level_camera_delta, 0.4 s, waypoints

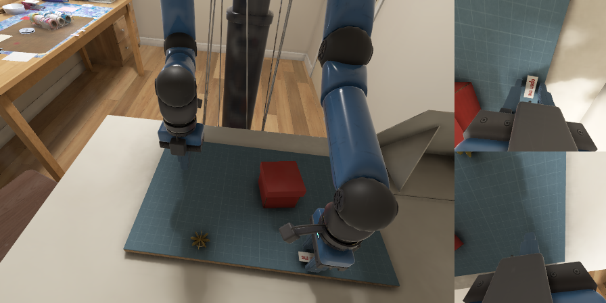R -81 457 379, 0 100 0, -99 0 11, 0. L 215 498 167, 0 100 1, -11 1 -99, 36. Base. Camera 537, 5 73 68, 100 -6 0

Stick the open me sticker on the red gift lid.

R500500500500500500500 L500499500500500500481 B500500500
